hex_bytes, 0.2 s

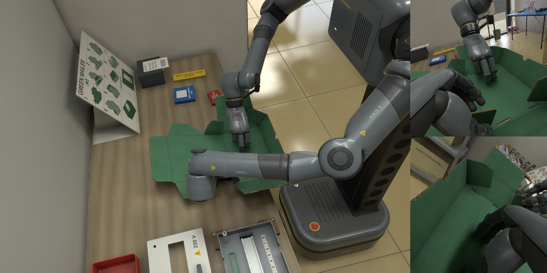R 27 957 786, 0 100 0, 7 0 -100, 48, tips 17 14 124, 26 79 125, 6 79 124, -13 41 67. L -22 905 599, 41 90 16, 13 11 -99, 30, tips 17 -24 123, 26 -71 125, 6 -70 125, -13 -40 67. Base. Camera 1776, -9 76 64, 99 12 0

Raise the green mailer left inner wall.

800800800800800800A6D800800800800800800800800800800800800800800800800800800AE7800800800800800800800800800800800800800800800
